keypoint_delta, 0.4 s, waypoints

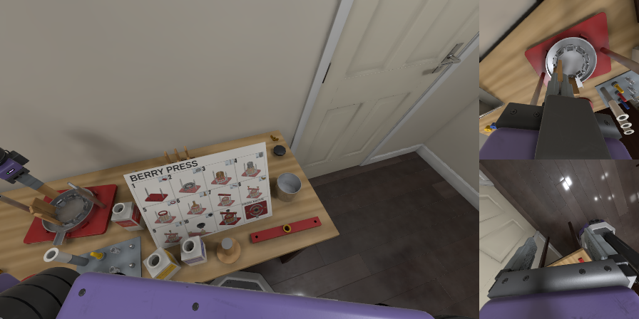R 706 369 260, 0 100 0, -15 0 -99, 94. L -661 549 299, 1 100 0, 89 -1 -45, 8. Base. Head 6 54. Camera 722, 0 81 58, 100 0 0

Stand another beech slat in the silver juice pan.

R500500500 L486534493489501503504501497 B500500500
